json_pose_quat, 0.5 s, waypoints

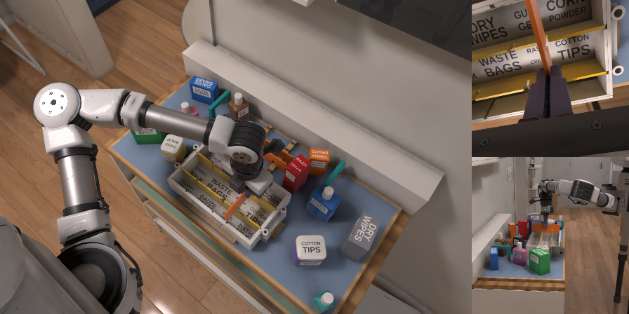R 603 -27 123, 0 0 -100, -1 -100 0, 3. Base. Camera 319 -255 908, 38 34 -86, 64 -77 -3
{"arm": {"position": [0.603, -0.027, 0.123], "rotation": [0.002, -1.000, 0.007, -0.001], "gripper": 0.003}, "base": [0.000, 0.000, 0.000]}

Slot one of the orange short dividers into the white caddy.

{"arm": {"position": [0.601, -0.028, 0.119], "rotation": [0.002, -1.000, -0.002, -0.001], "gripper": 0.000}}
